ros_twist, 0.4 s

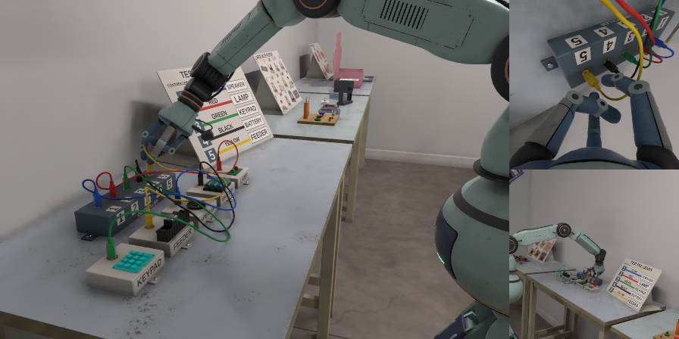R 702 -78 84, 39 51 -76, 45 62 64, 31, tips 0 28 102, 18 11 146, -18 10 147. Base. Camera 191 722 378, 29 -90 -33, -95 -31 0

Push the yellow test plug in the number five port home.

twist: {linear: {x: 0.000, y: 0.000, z: 0.000}, angular: {x: 0.00, y: 0.00, z: 0.00}}
gripper: {position: 0.002}
thumb: {thumb_x: 0.000, thumb_y: 0.000, thumb_z: 0.000}
index: {index_x: -0.036, index_y: -0.021, index_z: -0.006}
middle: {middle_x: 0.036, middle_y: -0.019, middle_z: -0.008}
cmd_vel: {linear: {x: 0.000, y: 0.000}, angular: {z: 0.000}}
